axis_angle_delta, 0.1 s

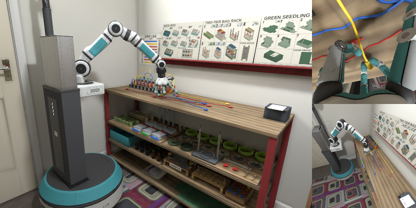R 576 -301 813, 14 0 -99, -95 -27 -13, 27, tips 0 -21 135, 112 -37 129, 13 18 135, -13 18 135, -112 -36 129. Base. Camera -622 -1312 1173, 71 65 -27, 68 -74 2

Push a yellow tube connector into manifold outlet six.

position: 0.1 0.0 2.2; gripper: 1.1; thumb: 0.0 0.2 -0.2; index: 0.0 0.0 0.0; middle: -0.6 -0.3 -0.3; ring: 0.5 0.1 -0.1; little: 0.0 0.0 0.0
base: 0.0 0.0 0.0
